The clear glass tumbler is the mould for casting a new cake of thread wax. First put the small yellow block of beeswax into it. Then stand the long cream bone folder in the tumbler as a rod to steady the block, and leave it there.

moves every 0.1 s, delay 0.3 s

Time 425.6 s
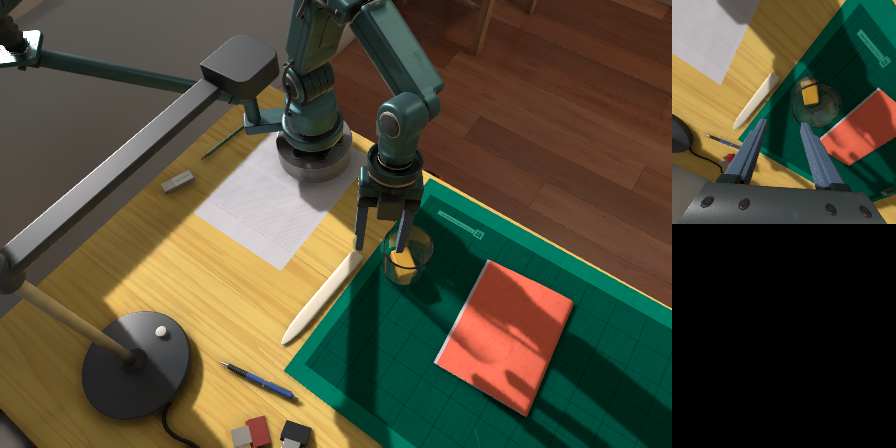C561 R512664335493598480599506492049

R474511492489520502500
R474521492489520503500
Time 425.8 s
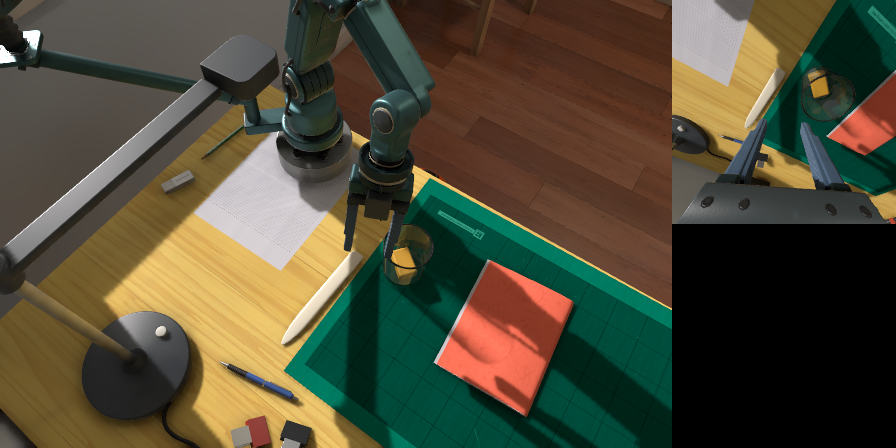C561 R508664334489596475598506480049

R474533492489519503500
R477538494490518503500
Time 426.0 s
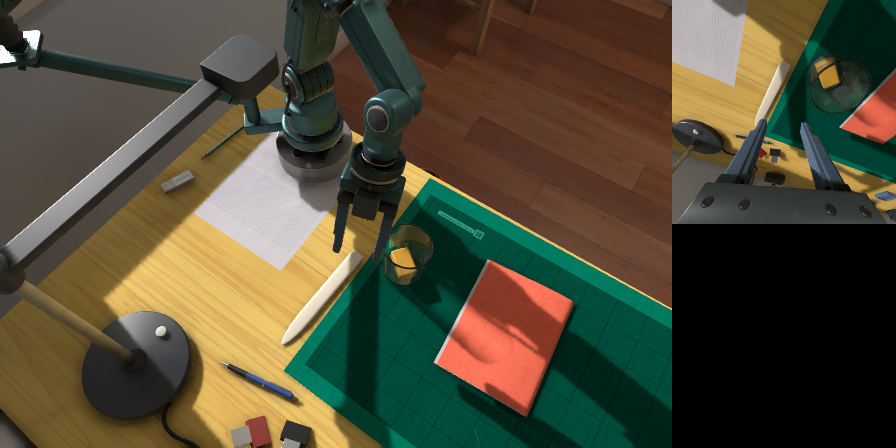C561 R503664332484594470595506468049

R481537496492515502500
R487529497494511501500
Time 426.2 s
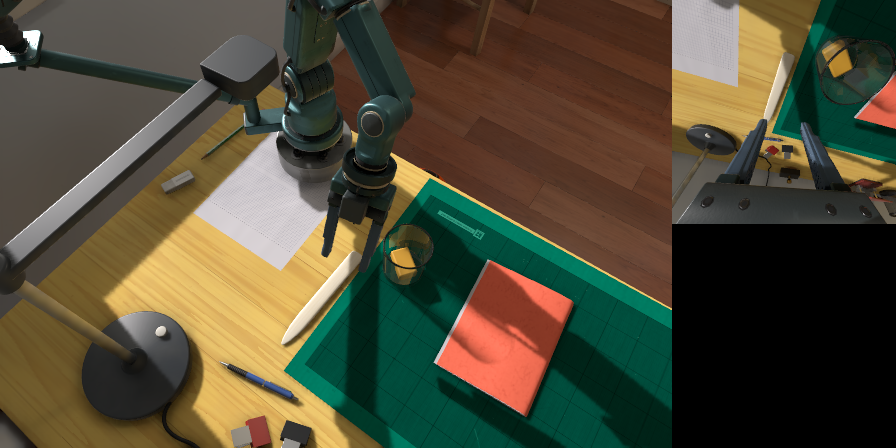C561 R499667330479592466590504457049

R492518498496507500500
R497509499
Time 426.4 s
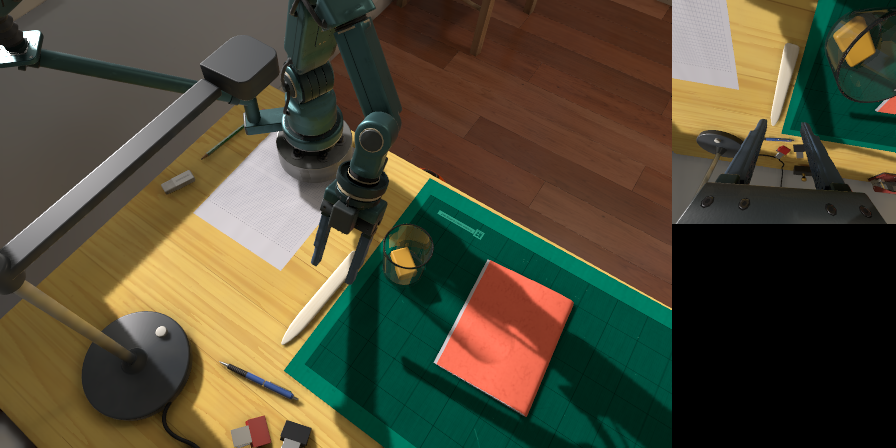C561 R494674329474589463585503447049

hold
hold
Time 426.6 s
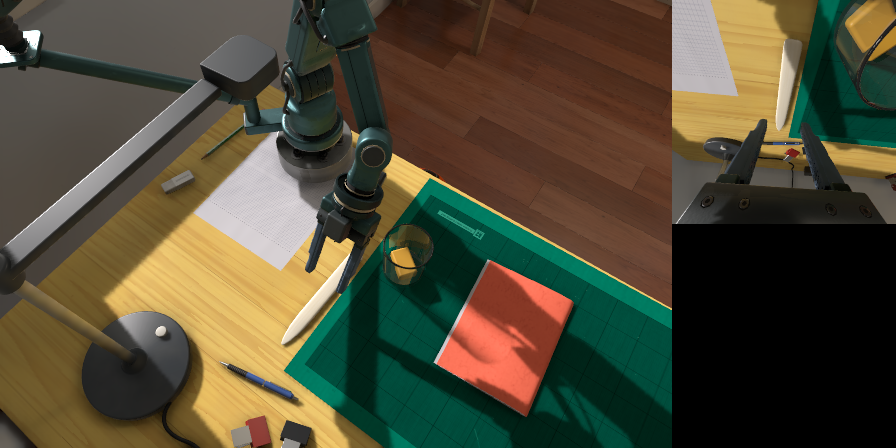C561 R491680328470587462580502440049

hold
R499507499500500500487
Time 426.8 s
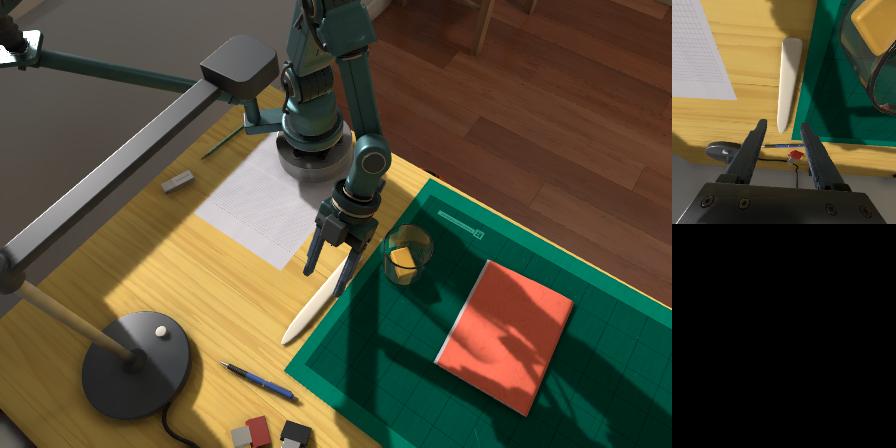C561 R491682328469587461579500438049

R497515498500500500484
R496525497
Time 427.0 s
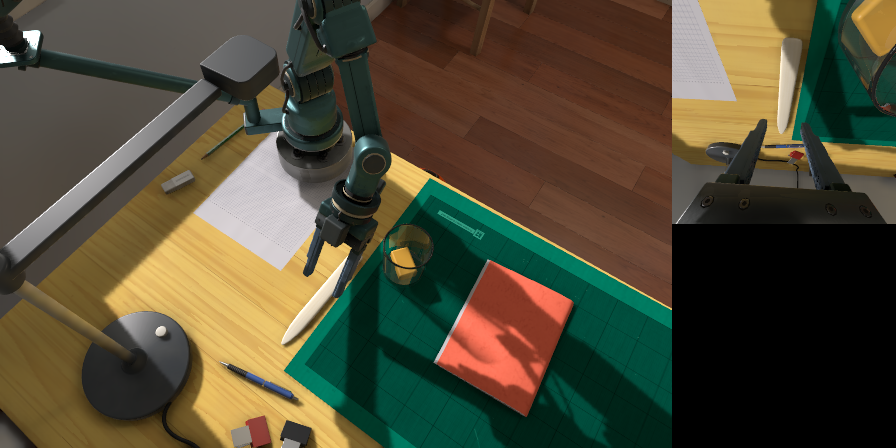C561 R491682328469587461578500438049

R496529498
R498526499
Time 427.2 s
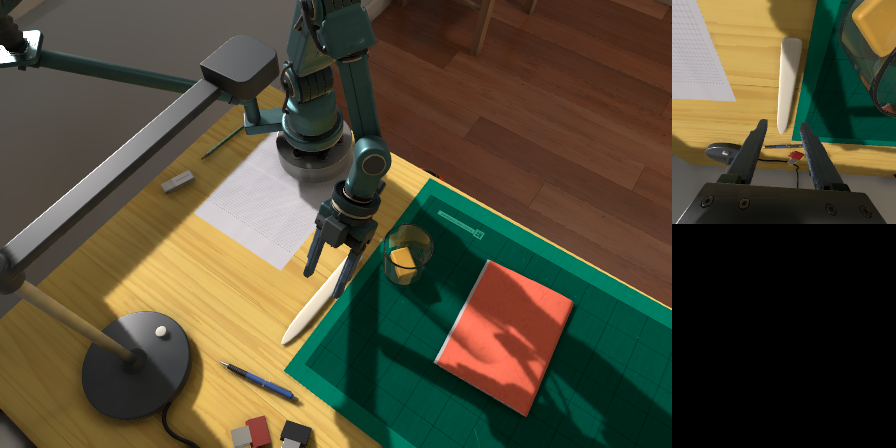C561 R491683328469587461578500438034

R499519500
R498510501
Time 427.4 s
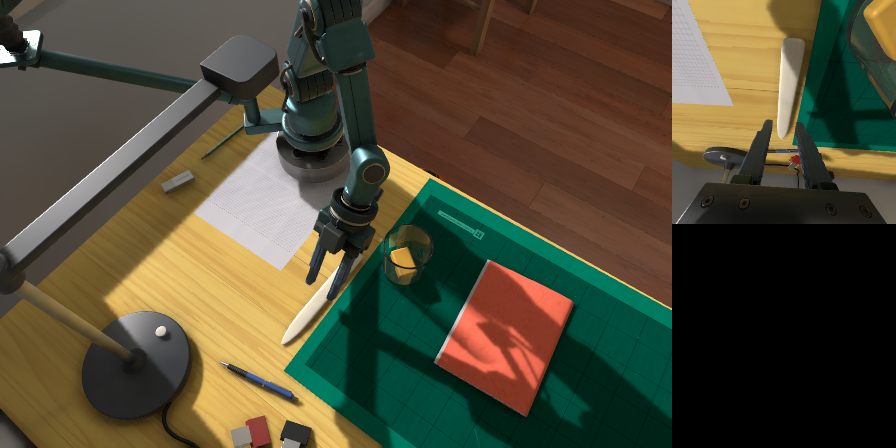C561 R490687327469587461578500438033

R497504502
R497502502
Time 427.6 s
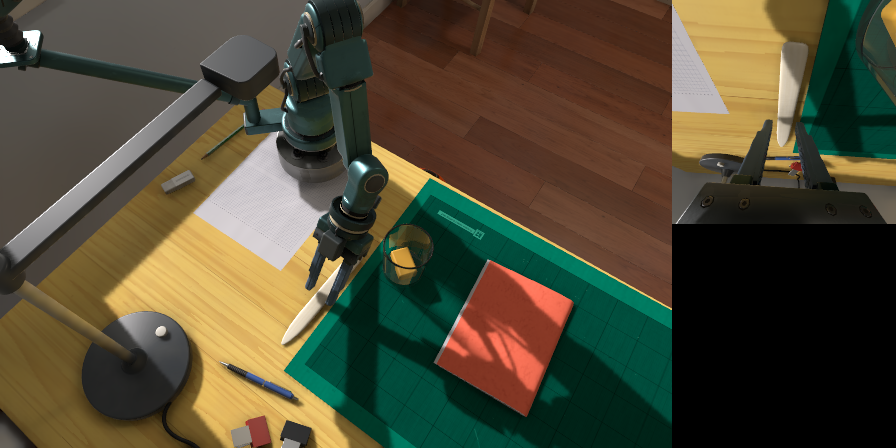C561 R489692327469587461578500438033

R497503502
R498503501
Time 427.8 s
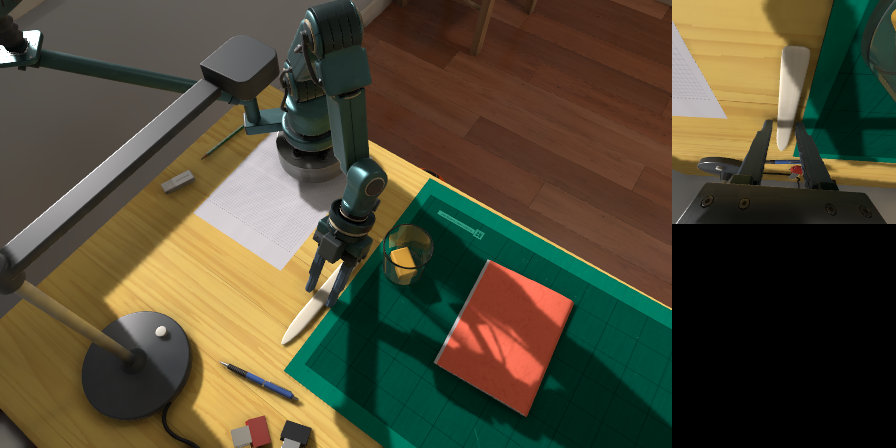C561 R489693327469587461578500438034

hold
R498503501501500501485
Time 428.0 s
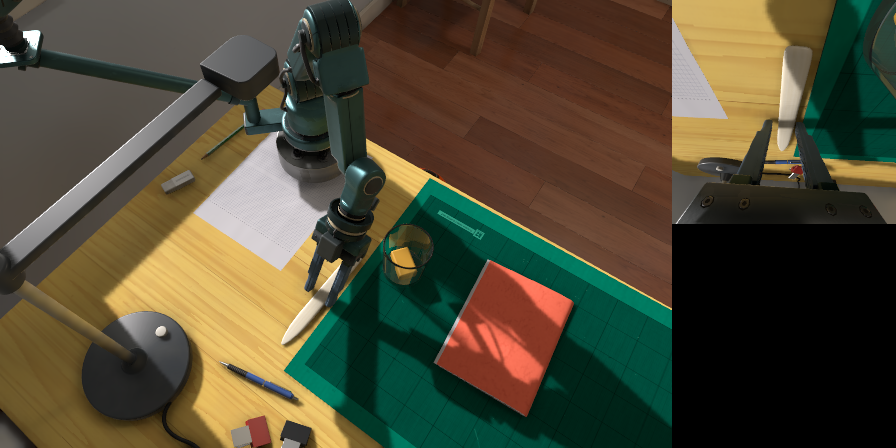C561 R489693327469587460579499438034

hold
hold
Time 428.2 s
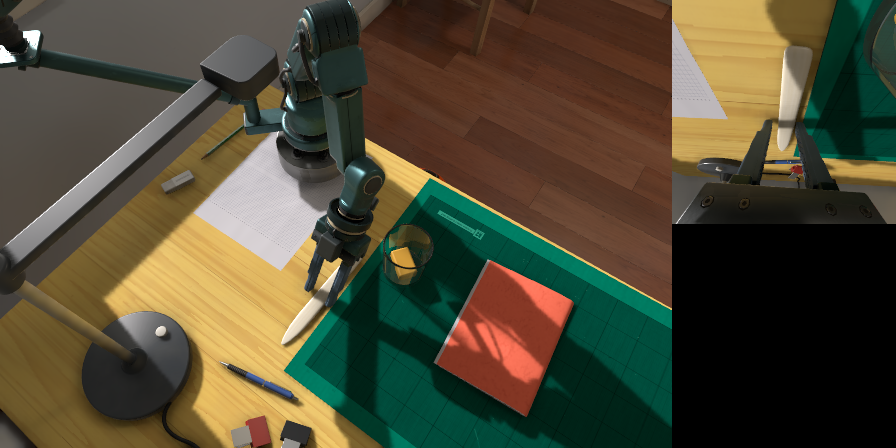C561 R489693327470586460579499438034

hold
R499499501
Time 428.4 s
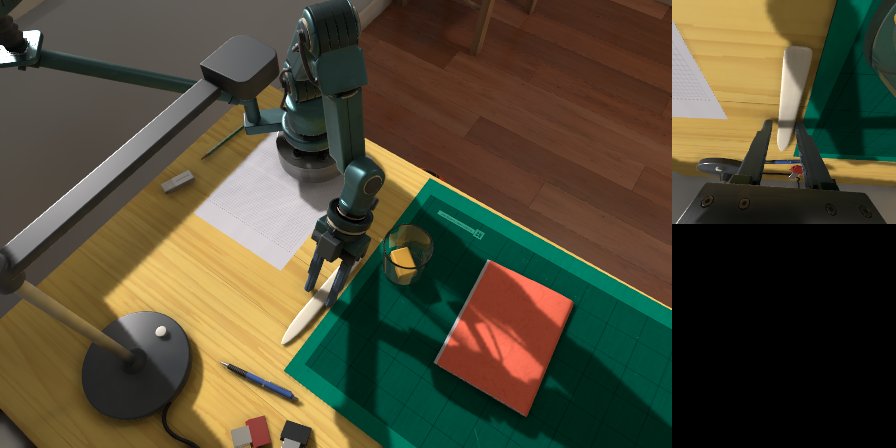C561 R489694327470587460579499438023

R499493501501500500495
R499486501502498501500
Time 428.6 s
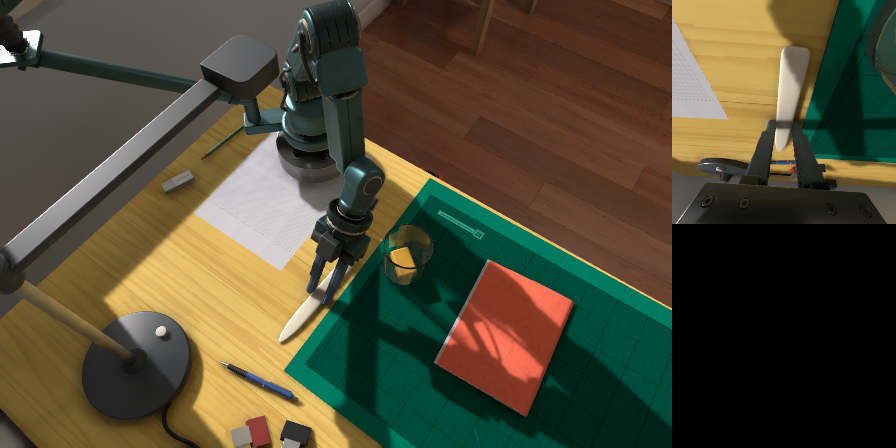C561 R489694327469586460579500438023

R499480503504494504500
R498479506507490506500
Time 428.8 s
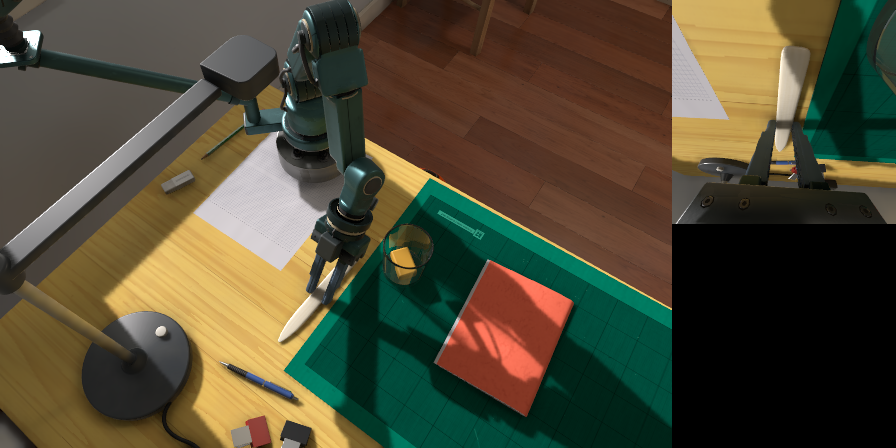C561 R488694328469587461579500438023

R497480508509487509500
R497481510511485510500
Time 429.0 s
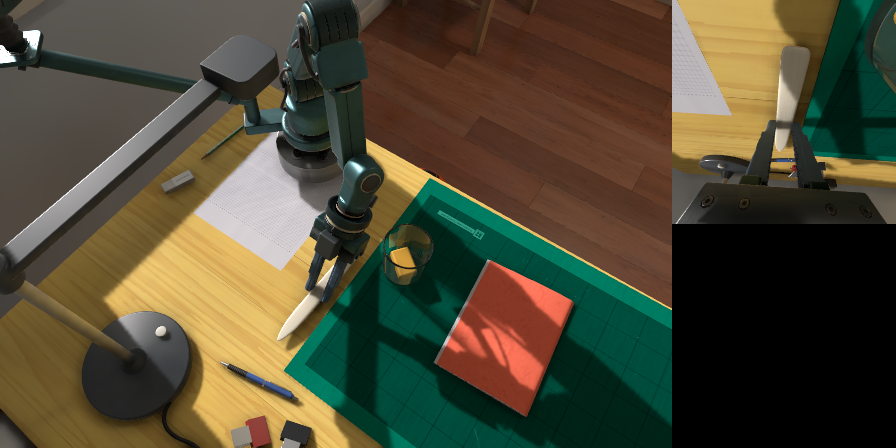C561 R488691328469587461579501439023

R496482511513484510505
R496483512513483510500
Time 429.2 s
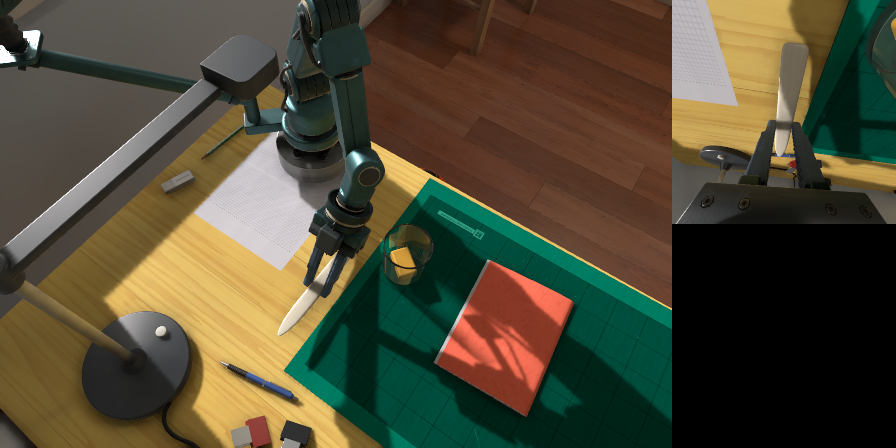C561 R488687329468587463583507445024

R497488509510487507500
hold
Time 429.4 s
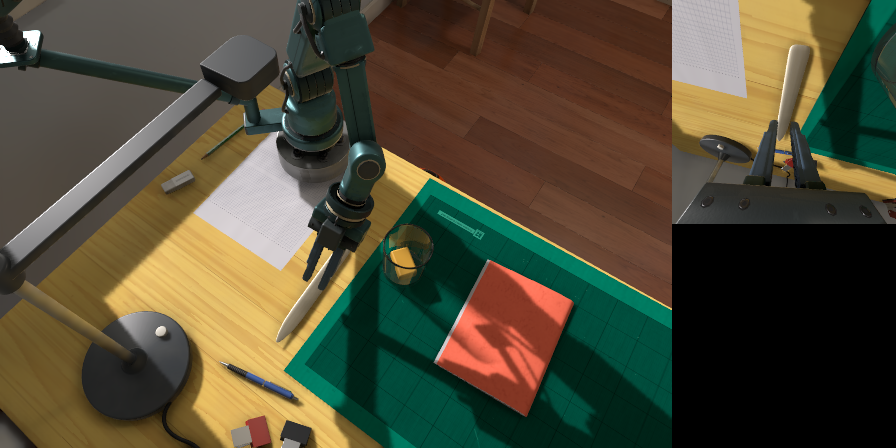C561 R487684330466587465587516453018

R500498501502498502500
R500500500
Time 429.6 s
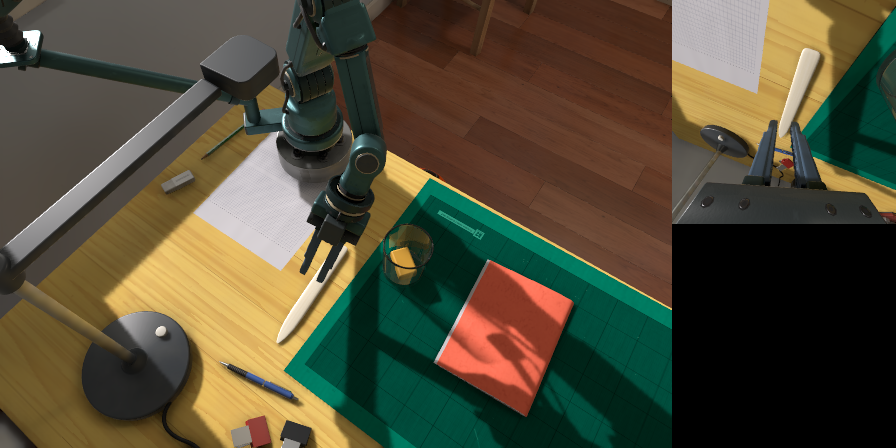C561 R486681332464588468590524463019

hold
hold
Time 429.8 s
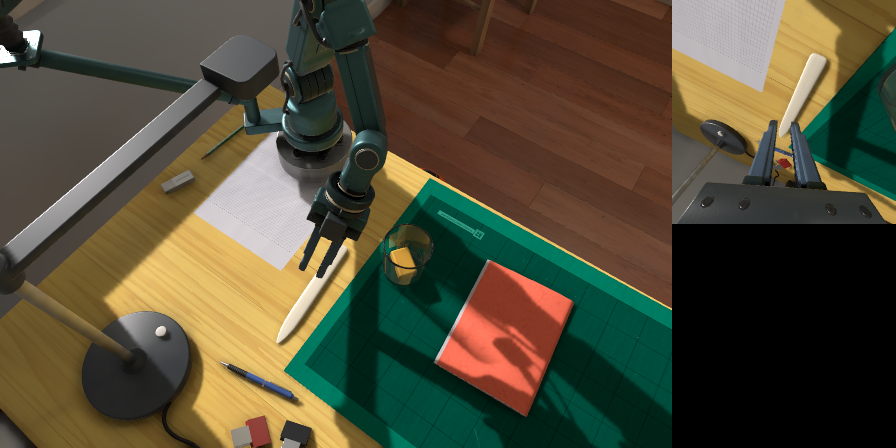C561 R486680333463588470591526467019

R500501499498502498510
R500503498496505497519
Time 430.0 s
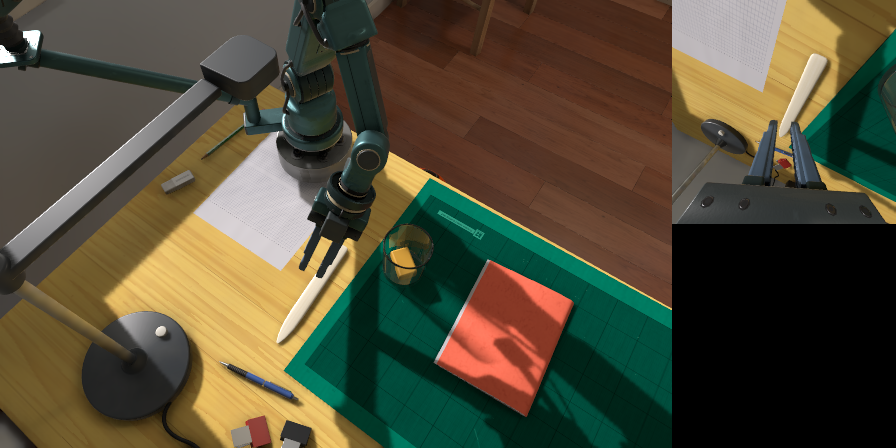C561 R486680333463588470590527467019

R500506497493509494500
R500508496491512493510
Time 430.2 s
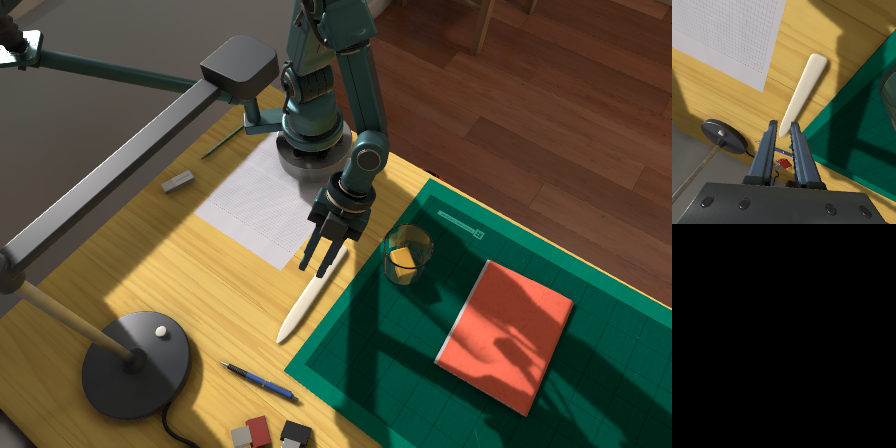C561 R486680333463588470590527467021

R500509496489514491500
R500510495489515491500
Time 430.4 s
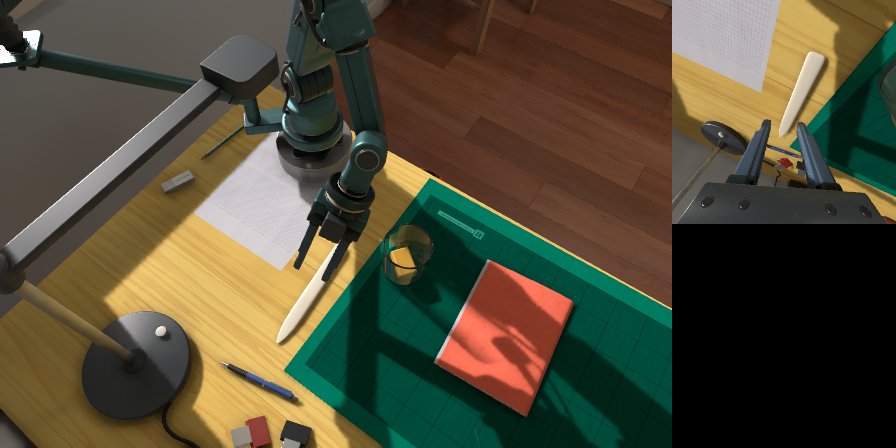C561 R486681333464588469590524463038

R500513495490514491500
R500517495491512492500
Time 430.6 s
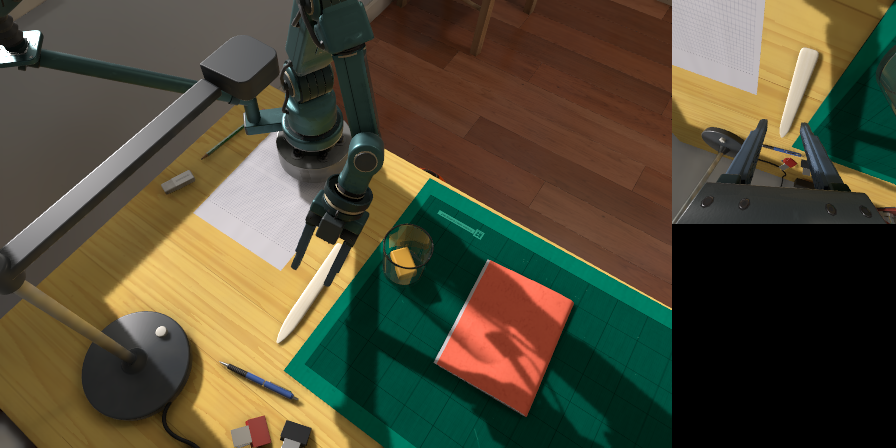C561 R486682332465588466588518456048

R499521497494508494500
R499524498
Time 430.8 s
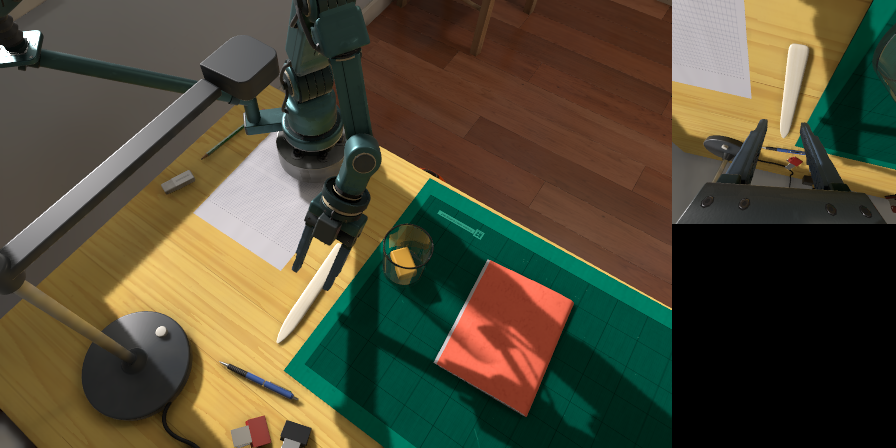C561 R486684331467587463584510447048

R499521499
R499515499499501499500
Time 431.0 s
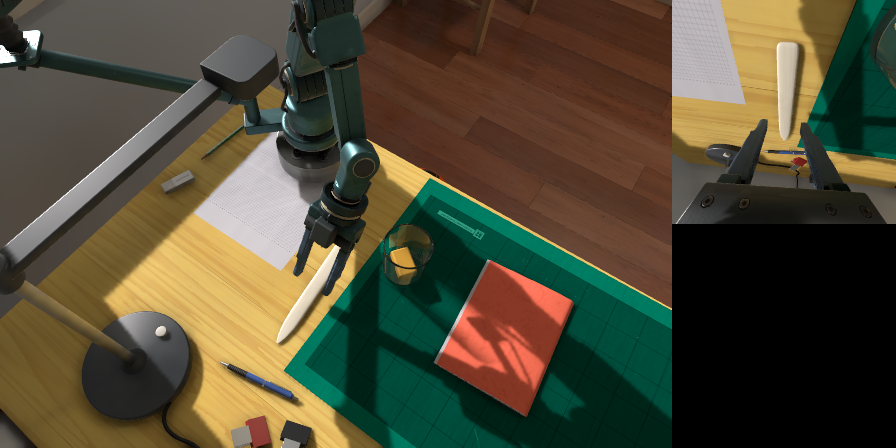C561 R486687330468587461581503441048

R500508499
R500504499
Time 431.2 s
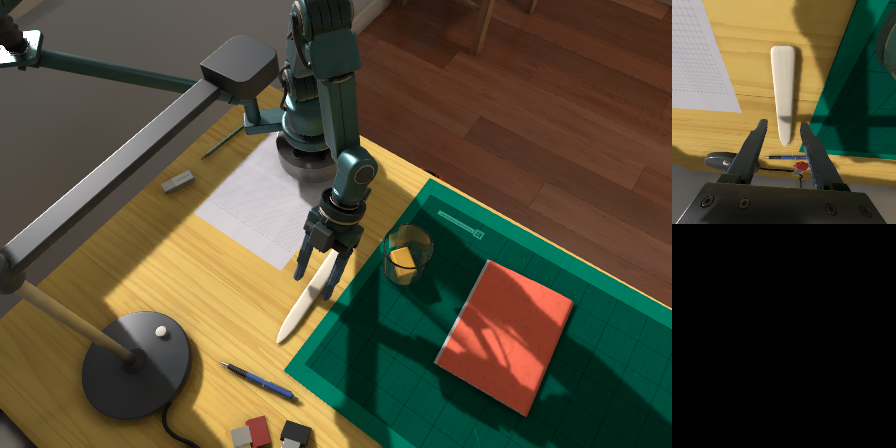C561 R486691330469587461579501439048

hold
hold
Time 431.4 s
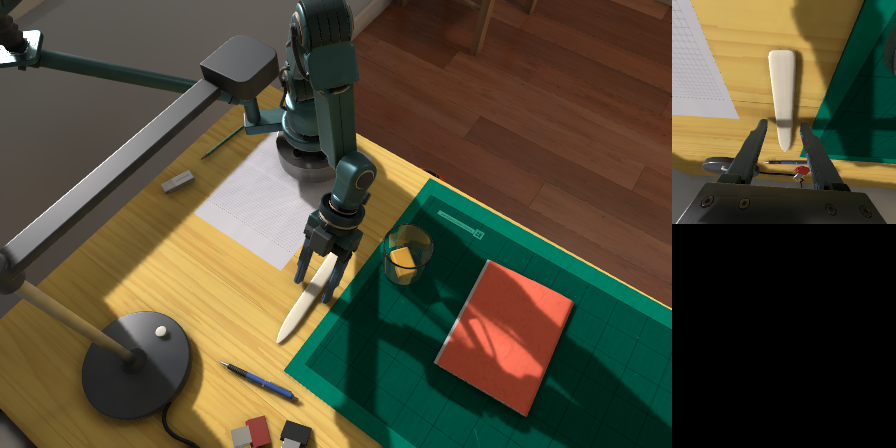C561 R486694330469587461579500439048

R500501499500500500469
hold
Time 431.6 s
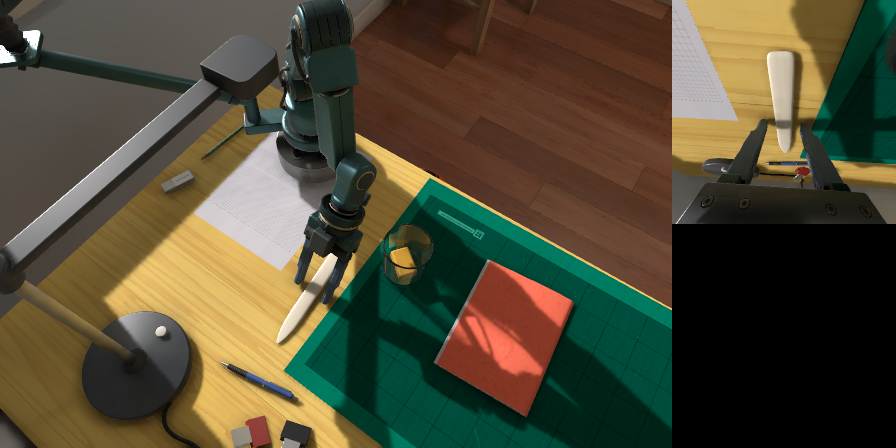C561 R486694330469587460579500439048

hold
hold
hold
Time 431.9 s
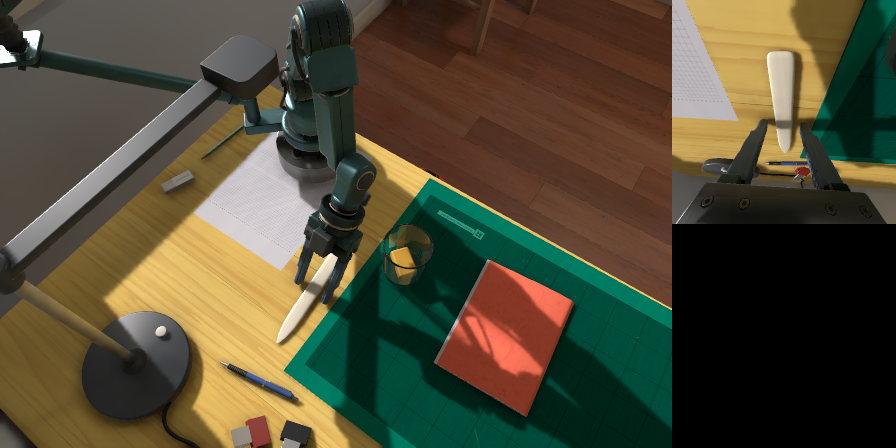C561 R486694330469587461579500439037

R500501499500499500493
hold
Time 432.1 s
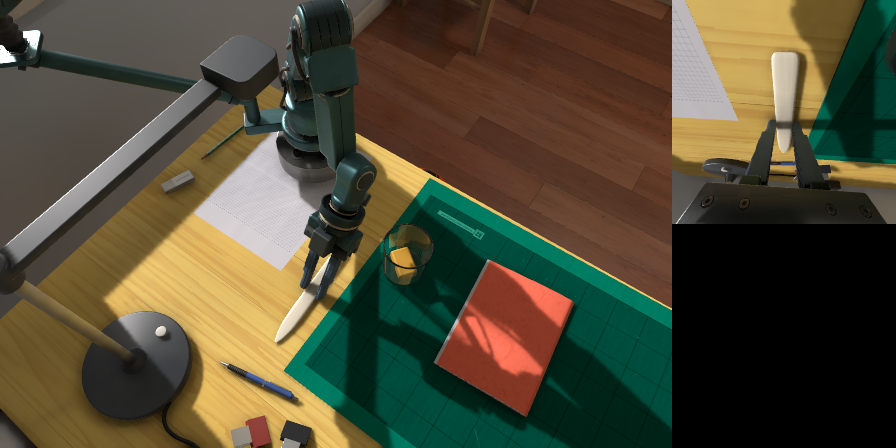C561 R486694330469587460579500439023

hold
R500501500500500500500
hold
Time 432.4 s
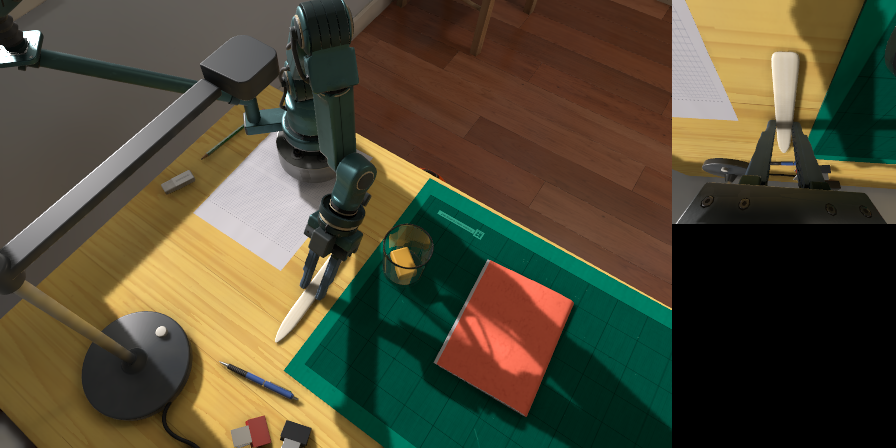C561 R486694330469587460579500439023

R500498500
R500492500
R499485501502498502500
R498480503504494504500
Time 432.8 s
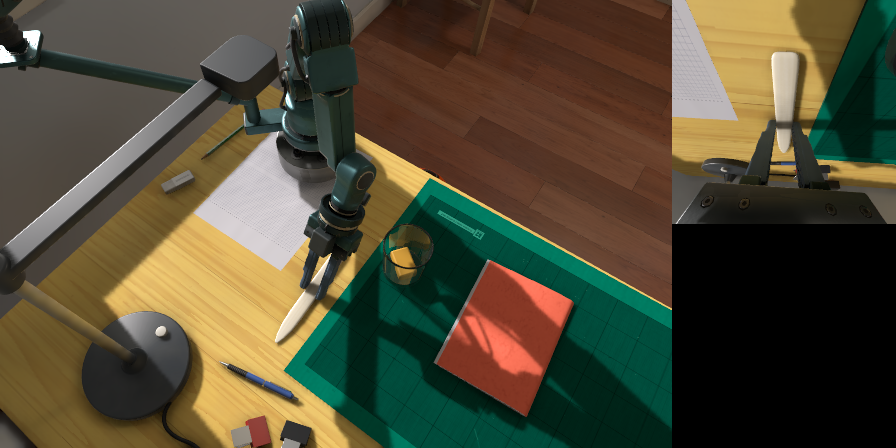C561 R486694330469586460579500439023

R498479505507490506500
R497479508509487508500
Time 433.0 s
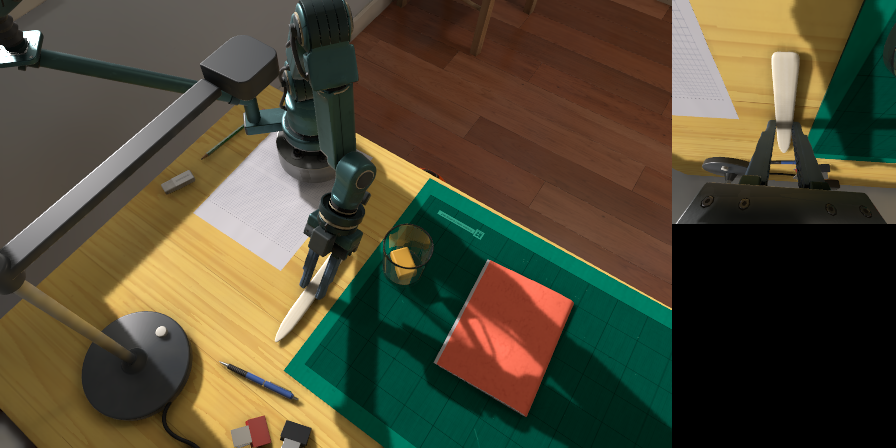C561 R486693330469587460579500439023

R497481510511485510500
R497482511513483511500
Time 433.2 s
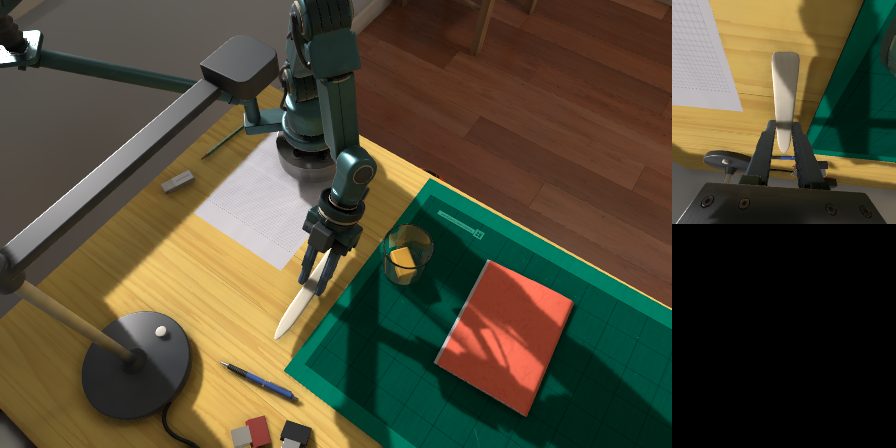C561 R485689330469587462582504442023

R496483511513483511500
R496483511513483510504
